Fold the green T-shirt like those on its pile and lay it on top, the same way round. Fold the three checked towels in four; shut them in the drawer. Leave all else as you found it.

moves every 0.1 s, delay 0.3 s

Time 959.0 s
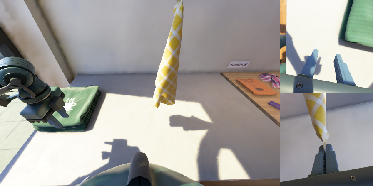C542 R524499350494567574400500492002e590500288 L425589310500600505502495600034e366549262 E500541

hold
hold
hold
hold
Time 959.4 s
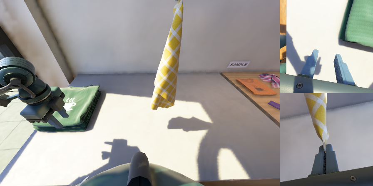C542 R524499350494567574400500492002e590500288 L425589310500600505502495600034e366549262 E500541

hold
hold
hold
hold
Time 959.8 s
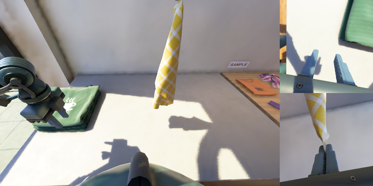C542 R524499350494567574400500492002e590500288 L425589310500600505502495600034e366549262 E500541

hold
hold
hold
hold
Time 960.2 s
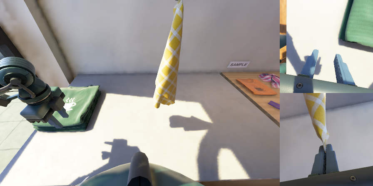C542 R524499350494567574400500492002e590500288 L425589310500600505502495600034e366549262 E500541

hold
hold
hold
hold
